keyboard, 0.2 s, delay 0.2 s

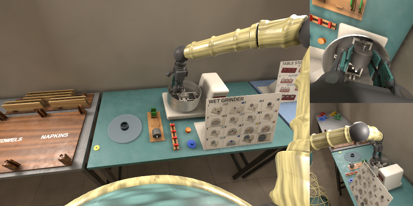R 138 578 683, -1 100 0, -11 0 99, 51. Base. Camera 1613, 0 72 69, 100 0 0

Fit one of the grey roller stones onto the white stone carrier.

> f1 x8
